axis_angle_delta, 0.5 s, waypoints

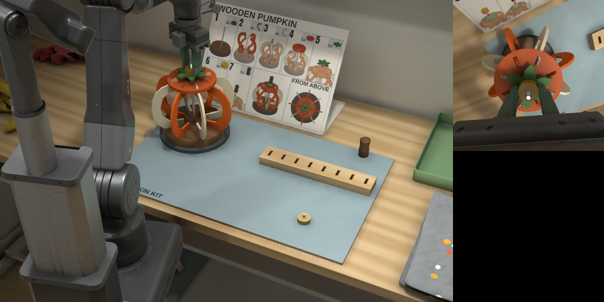R 536 -72 225, 0 0 -100, -58 -82 0, 32. Camera -962 -487 1137, 77 17 -61, 20 -98 -2

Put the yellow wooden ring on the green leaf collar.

position: 0.0 0.0 -0.1; rotation: 0.15 0.99 0.07 0.1; gripper: 5.0
